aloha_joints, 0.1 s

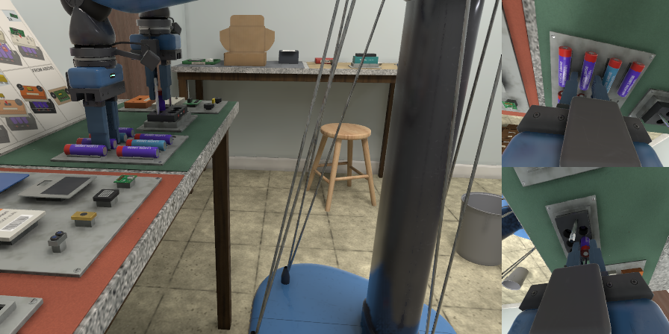R joints -31 12 74 0 -86 -59, 442 5 867, 0 0 -100, 100 1 0, 17. L joints 0 8 71 0 -79 2, 470 213 822, 0 0 -100, 2 -100 0, 28. Torso joints 832. Base. Camera 156 806 1001, 10 -93 -35, -99 -11 0
[-0.007, 0.135, 1.245, -0.002, -1.380, 0.030, 0.30, -0.548, 0.206, 1.296, -0.001, -1.505, -1.036, 0.18, 0.832, 0.000, 0.000, 0.000]

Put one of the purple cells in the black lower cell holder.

[-0.007, 0.135, 1.245, -0.002, -1.381, 0.030, 0.14, -0.547, 0.205, 1.294, 0.000, -1.500, -1.036, 0.34, 0.832, 0.000, 0.000, 0.000]
